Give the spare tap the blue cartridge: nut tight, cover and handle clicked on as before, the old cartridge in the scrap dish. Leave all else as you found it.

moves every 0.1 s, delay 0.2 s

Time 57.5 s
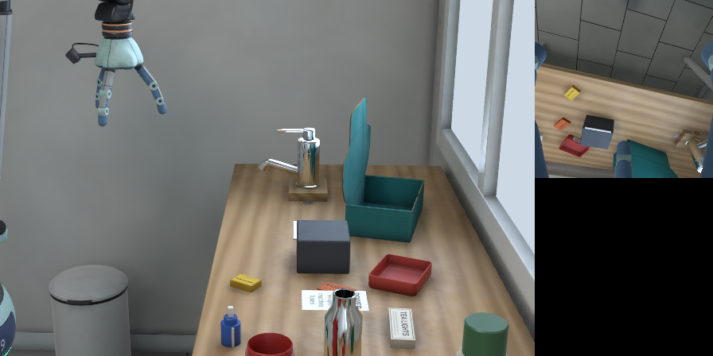C518 R427604675500600499530501595142t500418647i571541647m429541647e368536612

hold
B501501501
B502503502
B504507504
B506511505
B507515507
B509518510
B511520512
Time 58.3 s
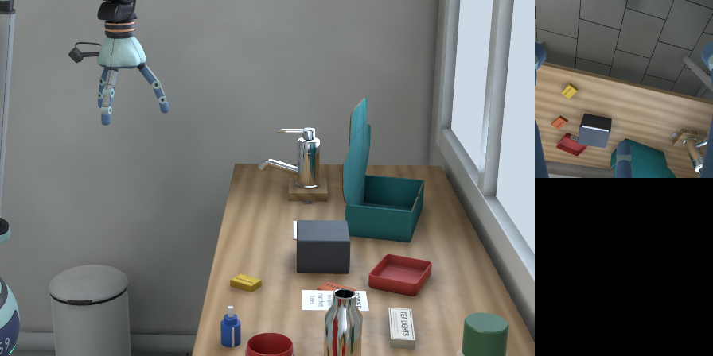C518 R429604678500600499529501596142t500418647i571541647m429541647e371536616

B513523513
B514526514
B516529515
B517532517
B518534518
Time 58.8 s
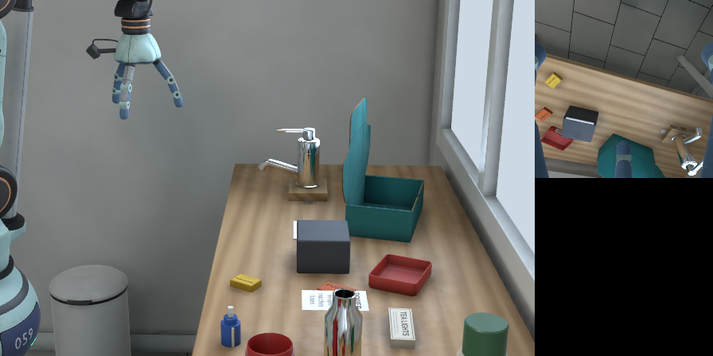C518 R436604692500600499524501597142t500418647i571541647m429541647e382536627

B518535519
B519536519
B520537520
B520538521
B520539521
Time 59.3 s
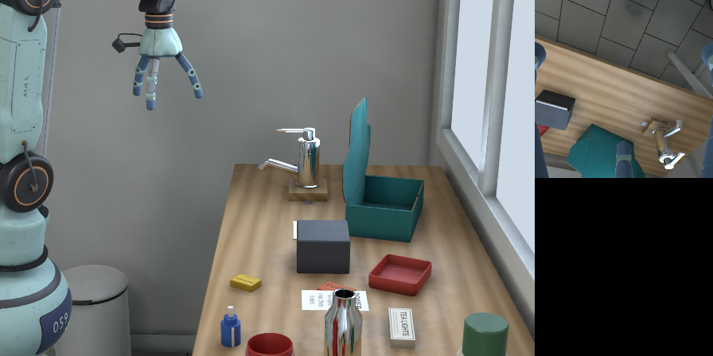C518 R446603712500600499517501599142t500418647i571541647m429541647e397536644

B520539521
B520538521
B520538520
B520537520
B519536519
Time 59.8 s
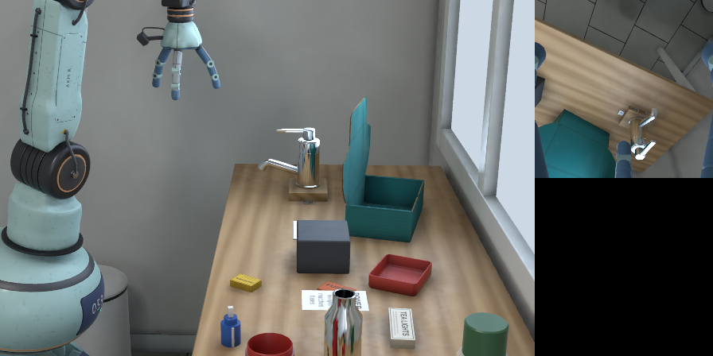C518 R455604736500600499509501600142t500418647i571541647m429541647e411536664

B518534518
B517532518
B516530517
B515528515
B513525513
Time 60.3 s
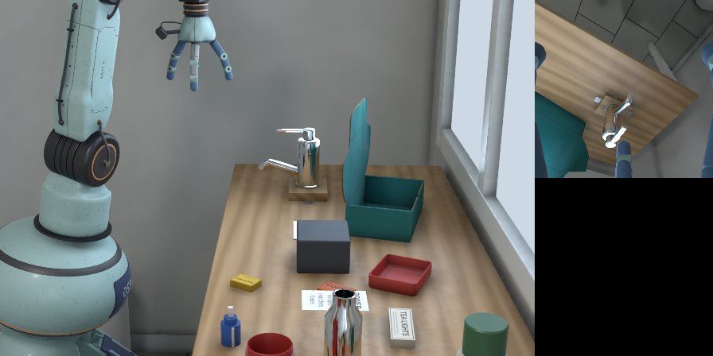C518 R461604758500600499502501600142t500418647i571541647m429541647e423536683

B512522512
B511519511
B509516509
B507513507
B505510505
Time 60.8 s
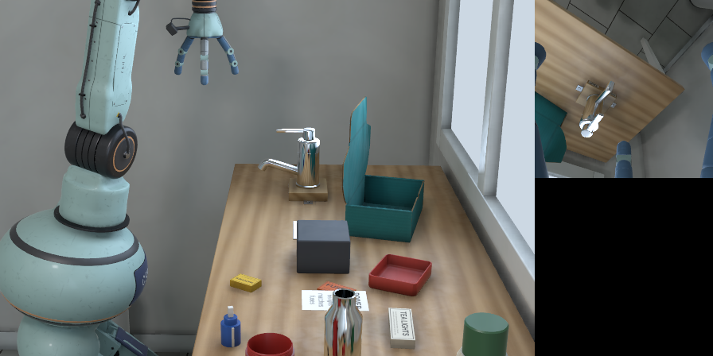C518 R465604773500600499497501600142t500418647i571541647m429541647e429536695

B503506503
hold
hold
hold
hold
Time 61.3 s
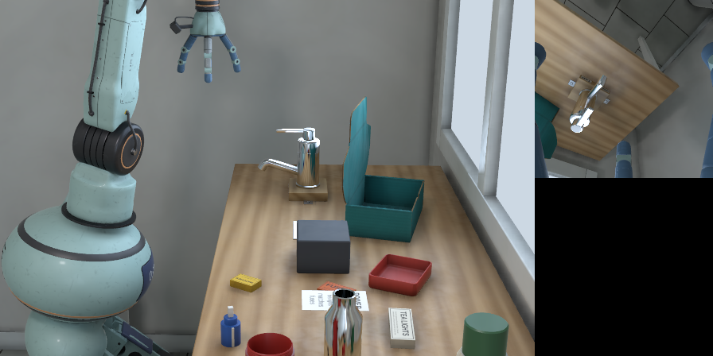C518 R465604777500600499496501600142t500418647i571541647m429541647e431536698

hold
R512504501500504500500t500511500i491495500m509495500
R525509501501509500500t500512500i490494500m510494500
R535514503501511500500t500511499i491495499m509495499
R542516503500511500500t500507499i491495499m509495499
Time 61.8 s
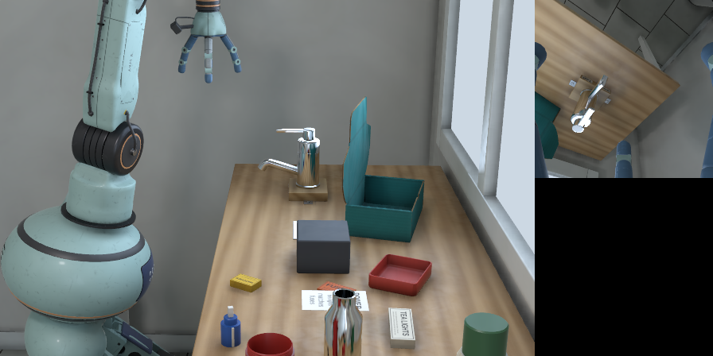C518 R469605777500600499500501600135t500425647i566538647m435538647e432536700

R547518503500511499500t500506500i490495500m510495500
R551519503500511499500t500505500i489494500m511494500
R552519503500512499500t500506500i489494500m511494500
R551519504500512499500t500507500i490494500m510494500
R551519503500512499500t500508500i490494500m510494500
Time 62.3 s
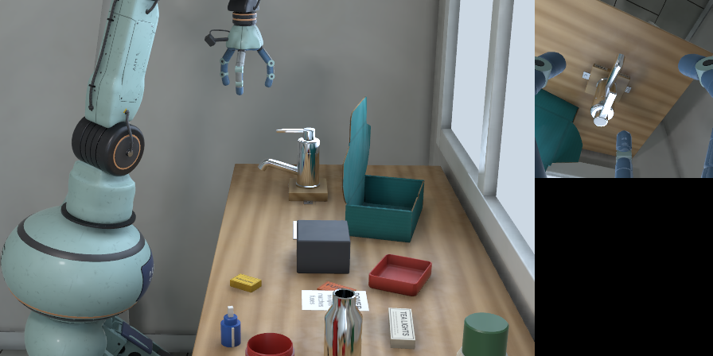C518 R493614778499600500521500598104t500437647i550529647m450529647e442539713

R551519503500512499500t500508500i490494500m510494500
R548518504500512499500t500509500i490494500m510494500
R543517503500511499500t500509500i491494500m509494500
R535514503500510499500t500511500i496497500m504497500
R526510502500509499500t500512500i496498500m504498500
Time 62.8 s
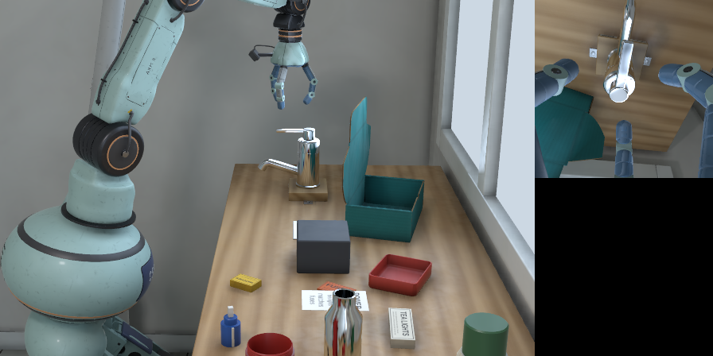C518 R520624780499600500543501590072t500449647i535521647m465521647e458548725

R514505501500506499500t500505500i499499500m501499500
Rt500510498i484491495m516491495
R500500500t500505500i499500500m501500500
Rt500511498i488493496m512493496
R500501500t500500501i507504502m493504502
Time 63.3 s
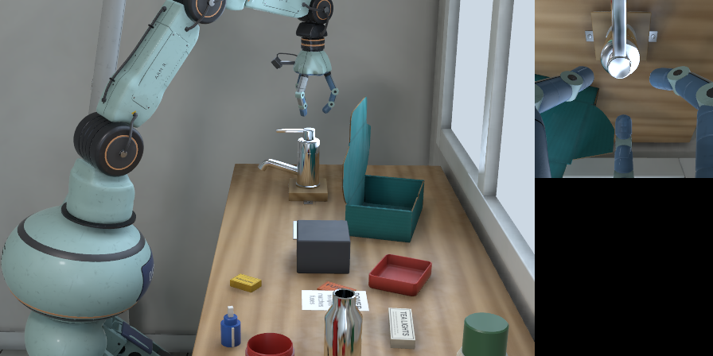C518 R530628781500600500553501585046t500464646i525514645m475514645e463552727

R498509498501501499500
R497519497
R497525496500501500500i503502501m497502501
R498526497500501500500t500499500
R499521499
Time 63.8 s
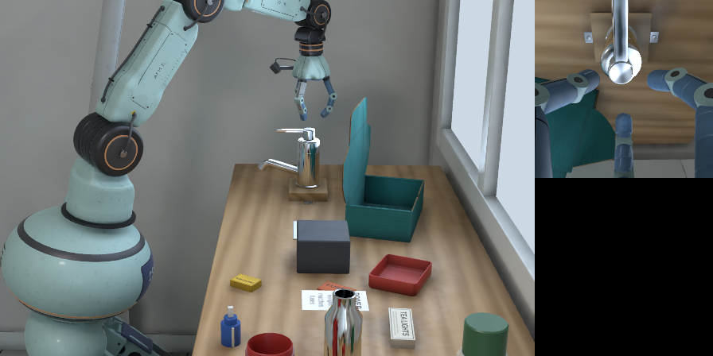C518 R529634780500600500553499584053t500466647i530517646m470517646e463552727

R499514499
R500509499
R500506500t500506500i495497500m505497500
R500503501t500512500i489494500m511494500
R500501500t500512500i489494500m511494500
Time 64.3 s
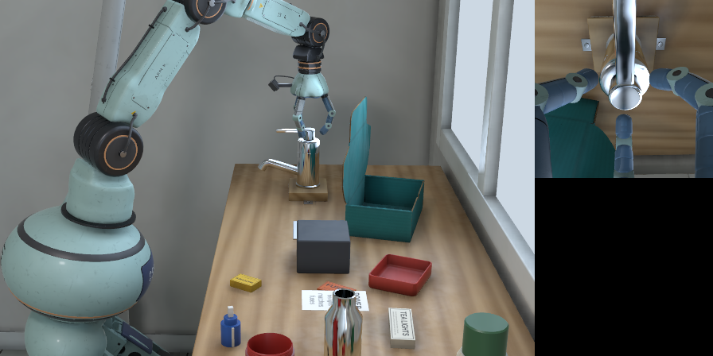C518 R528643779500600500554499584052t500466647i529517647m471517647e464552727

Rt500511500i490494500m510494500
R500500500t500511496i486492494m514492494
Rt500523488i471483480m529483480
Rt500524486i469482477m530482477
Rt500518491i476486485m523487485
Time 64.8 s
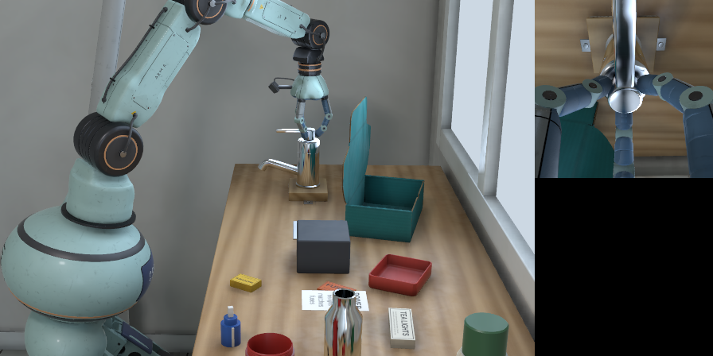C518 R528643779501600500554499584025t500480646i518511646m482510646e464553727

R500498500t500519490i474485483m525487484
R500496500t500520489i473484482m526487483
R500493500m527487483
R500489500t500523487i470482478m530485479
R499486500t500522487m529485480
R499484502t500520489i473483481m527486482
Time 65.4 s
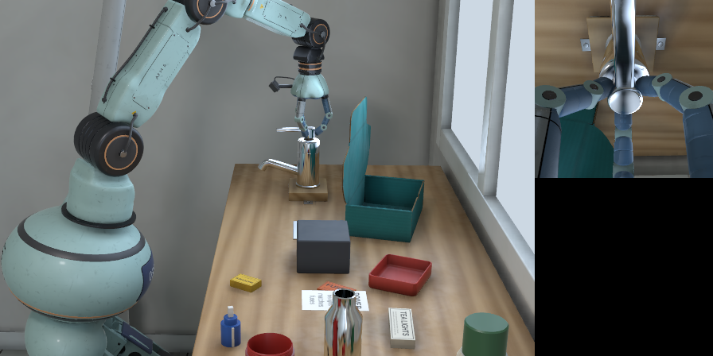C518 R528641779501600501554499584024t500481645i518511646m483509645e464552727

R495482510499500499500t500523487i469481477m530484479
R490482521499500498500t500527484i465479472m534482474
R485489534499500497500t500529481i462478467m537480469
R481498542498500496500
R480510544498500496500m536481470
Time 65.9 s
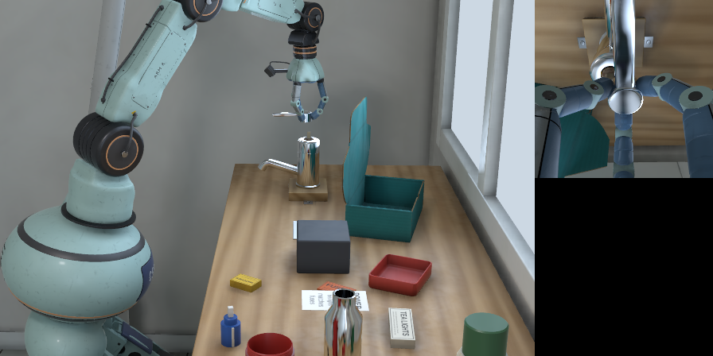C518 R525632788504600499554499584023t500481645i518511646m483509645e461552730

R482521542499500497500
R485533535499500497500t500529481i462477466m537480468
R488542527498500496500
R491547519498499496500i461476465m538480468
R493550513499499496500
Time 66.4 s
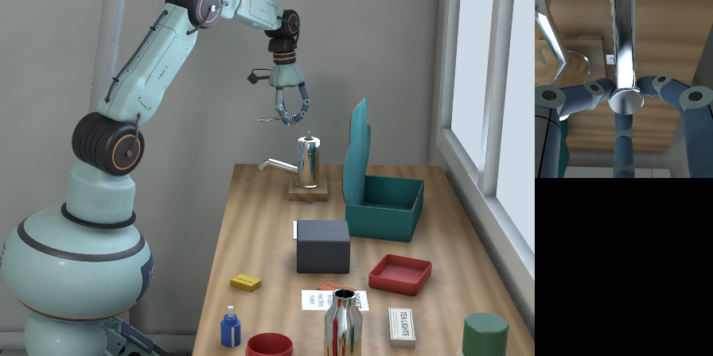C518 R516646808511599495554498584023t500482645i518511646m483509645e461558744

R496550509499500496500
R497548505499500496500
R498542503499500496500
R499534501499500497500
R500525500
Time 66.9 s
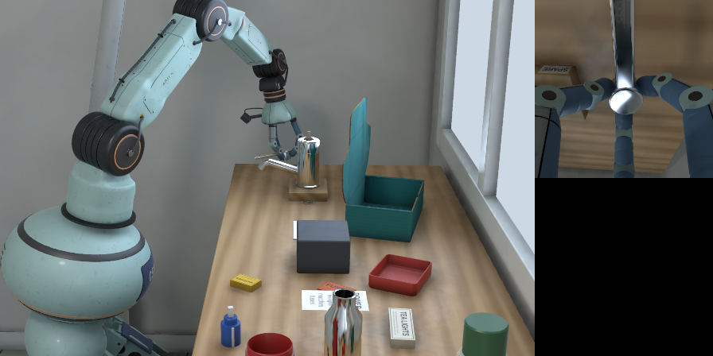C518 R514672813519598492553497585023t500482645i518511646m484510645e464567753

R500518500500499499500t500523486i468481476m531484478
R500510500t500508496i488493494m512494494
Rt500499500i501500500m499500500
R500501500t500497500i502502500m498502500
Rt500496500i504502500m497502500
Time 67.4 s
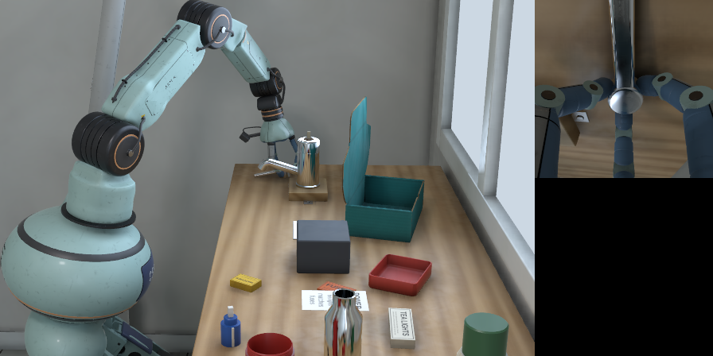C518 R514681813520598492552496585026t500480645i519511646m482510646e465571756

Rt500488501i510505500m490506500
Ri509505500m489507500
R500499500i505503500m493504501
R500498500i503502501
R500496500
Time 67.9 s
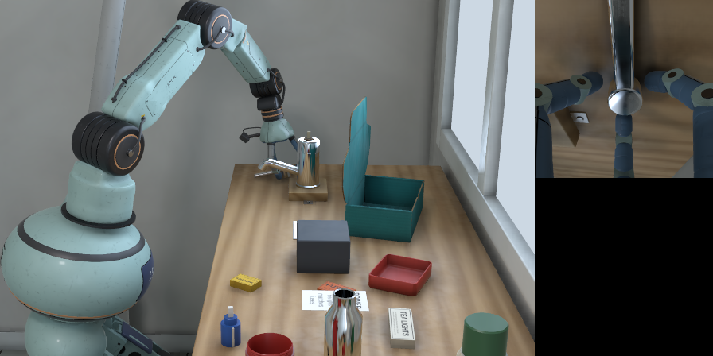C518 R514681813520598492552496585049t500468646i528516646m472516646e465571756

R500488500
R500480500500502500500t500493501i505503500m495503500
R500474499502508501500t500488501i510506500m490506500
R500470499504515501500
R501465498504518501500t500494500
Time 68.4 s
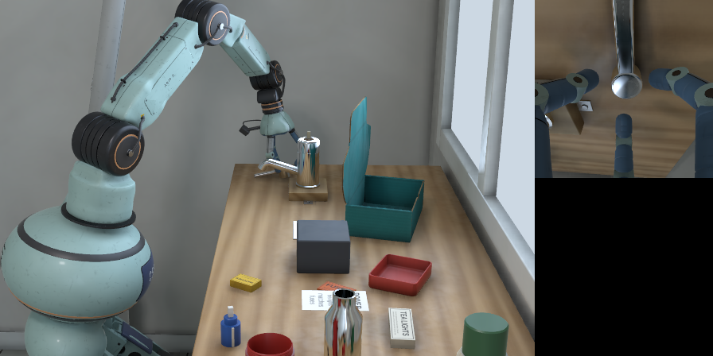C518 R514673813520598492557495582061t500461647i533519647m467519647e464567753

R502461497504520502500
R503460494505521502500
R504461491505521502500
R505461489504522502500
R507463485504523502500
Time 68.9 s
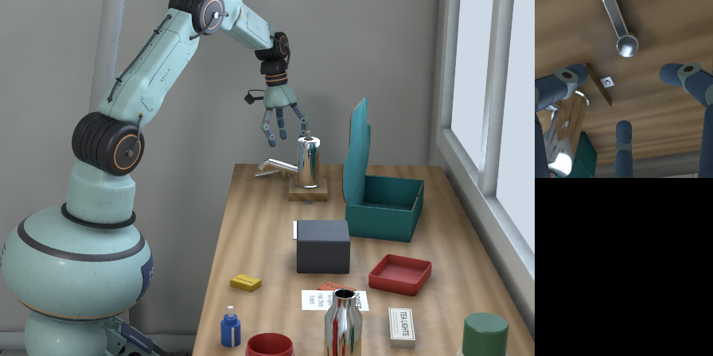C518 R515652810514599495583491555074t500455647i539523647m462522647e461560746

R509467480504523503500
R511471475504523503500
R514478470503523503500
R516486466503523503500
R516495464502522503500
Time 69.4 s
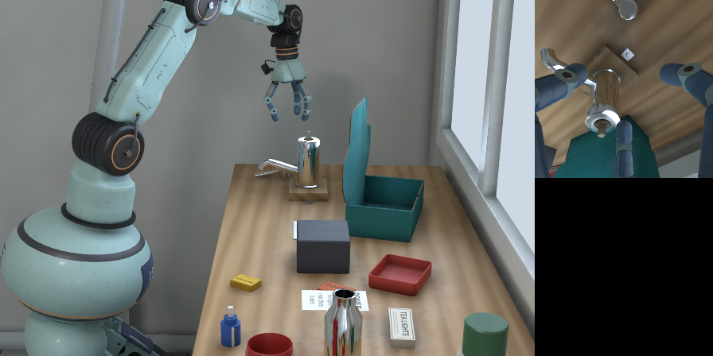C518 R520635798508600497599493513074t500455647i539523647m462522647e460554736

R516503463502521502500
R514513468502521502500
R512522475501519503500
R507528486500515503500
R503530495500511501500
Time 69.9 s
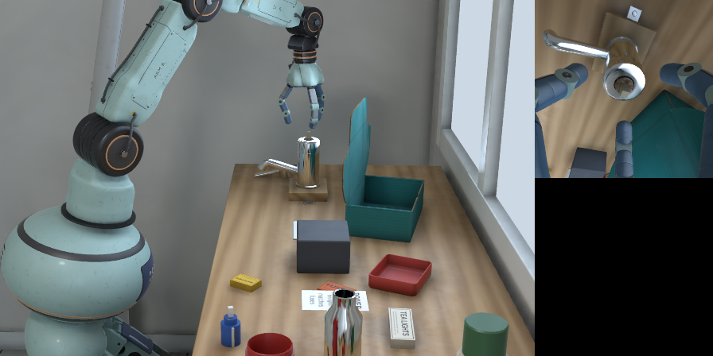C518 R528639781502600499596498472074t500455647i539523647m462522647e463552728

R500523499500506500500
R500516499
R500510500
R500506501t500506500i495497500m505497500
R500503500t500512500i490494500m510494500
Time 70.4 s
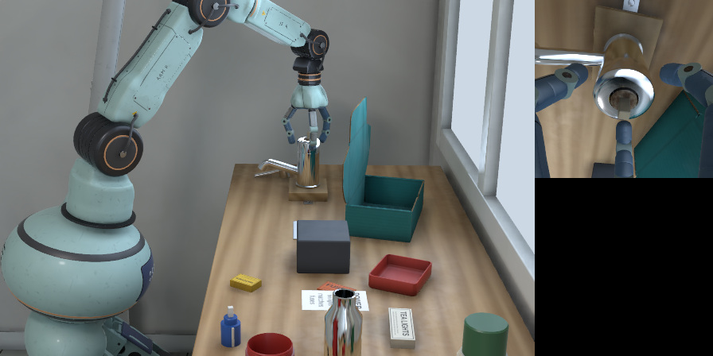C518 R528651779500600499593499462074t500455647i539523647m462522647e466554729

R500502500t500513500i489494500m510494500
Rt500505499i494496499m506496499
Rt500518493i478487491m521488491
Rt500529486i466480480m535480480
Rt500534483i461477474m539477474
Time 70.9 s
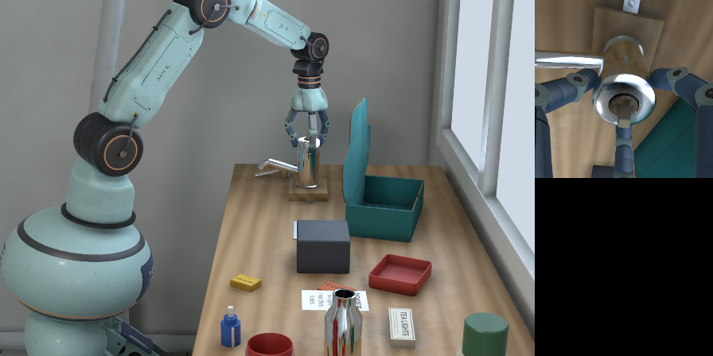C518 R528651779501600499593499463053t500466647i530517647m470517646e466555729

Rt500535482i459476472m541476472
R501498500t500535482i459476471m542476471
R501496499
R501493499
R501489500
R500486500
R500485499501501500500
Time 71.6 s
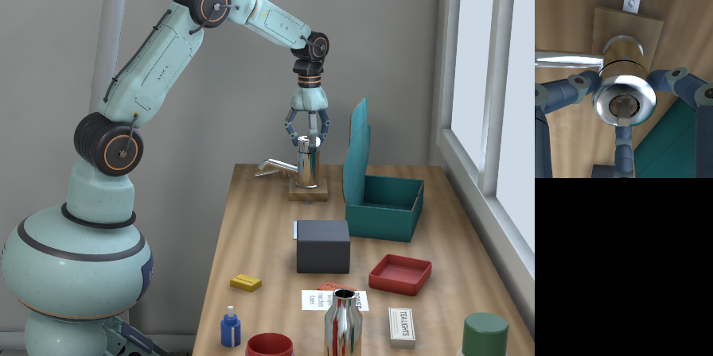C518 R528649779501600499593499463050t500467646i529517646m471517645e466554729

R499478499500504500500
R497472496500509500500
R487470486500514501500
R477474475500518501500
R468484467500521500500
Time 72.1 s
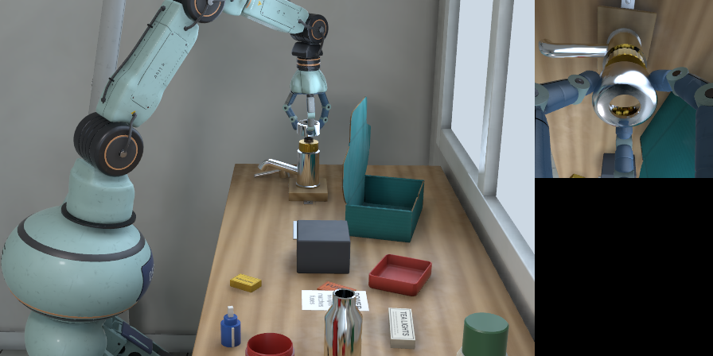C518 R526637777500600500587500451050t500468645i529517646m471517645e461550724

R464496463500523500500
R464508463500524501500
R467519465500524501500
R472531470499524501500
R477539476499524501500
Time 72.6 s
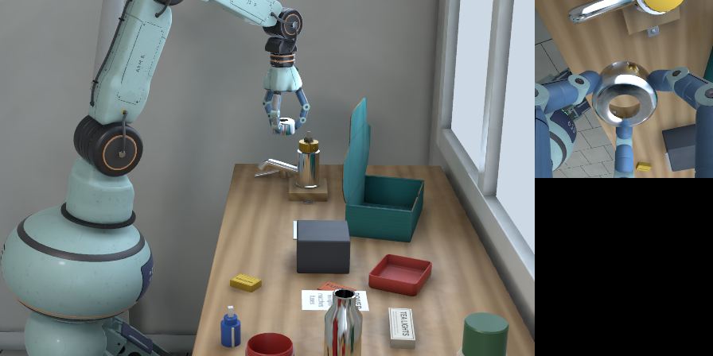C518 R506639756501600500554500416050t500468645i529517646m471517645e444539710

R483546482500524500500
R487550486500523500500
R491551491500523500500
R495550494500522500500
R498545497500521500500
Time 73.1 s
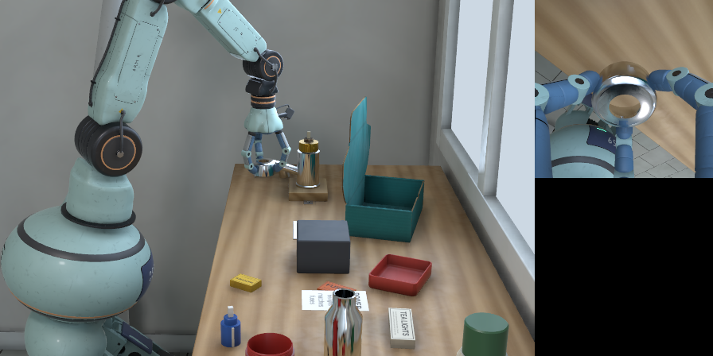C518 R498662748500600500516500401050t500468645i529517646m471517645e447540711

R499537499500519500500
R499527499500513500500
R500518500500506500500t500527489i466480481m534480481
R500510500t500510497i487493496m513493496
R500504500t500499500i501500500m499500500
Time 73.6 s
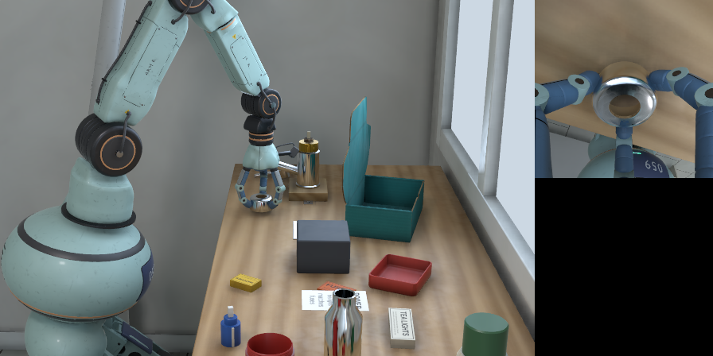C518 R497681747499600499487499401051t500467645i529517646m471517646e458546717

Rt500497500i502501500m498501500
Rt500496500i504502500m496502500
Rt500492500i507504500m493504500
Rt500493501m494504501
Rm496502501
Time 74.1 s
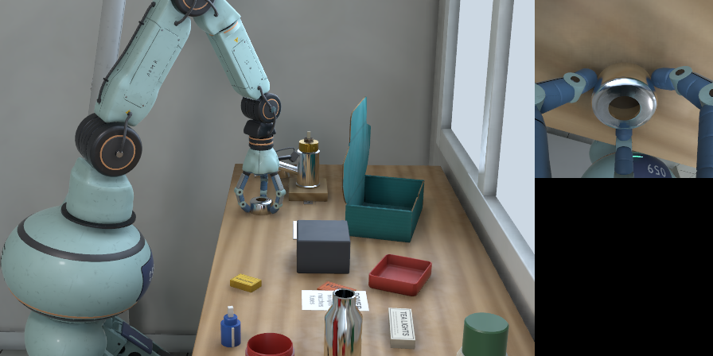C518 R497682747499600500487499401061t500462646i534520646m467519646e459547718

R500498500i501501501
R500496500
R500489500
R500481500
R500471500500502500500
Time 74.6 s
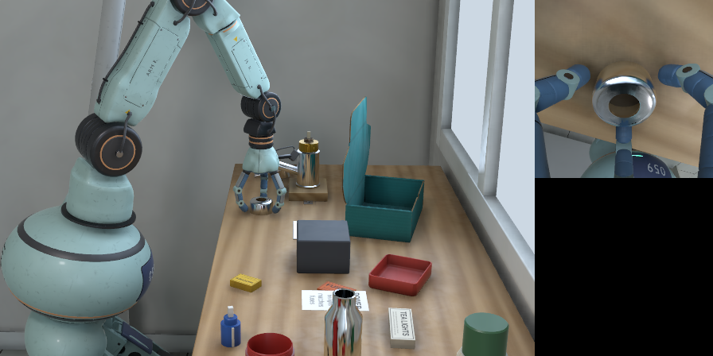C518 R497679747500600500487500401071t500457647i537522647m462522647e457546717

R501463501500505500500
R502457503500508500500
R504453505500509500500
R508451508500510500500
R511453512500510501500t500504500i497498500m503498500
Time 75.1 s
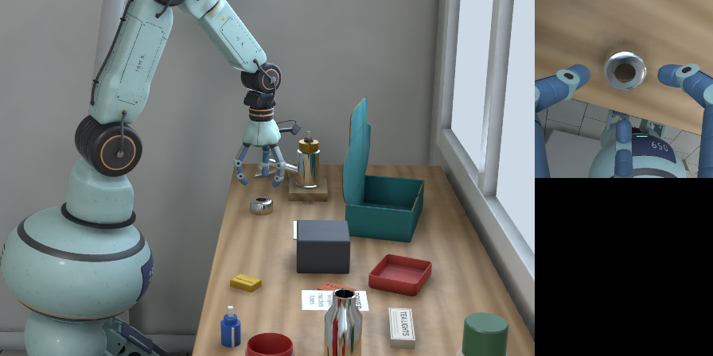C518 R498658748500600500477500403070t500457647i537522647m463522647e445539709

R516457518500510501500t500507499i491494498m509495498
R522462523500511501500t500503500i498498500m503499500
R528472528500511500500
R532481533500511500500
R533491536500510500500
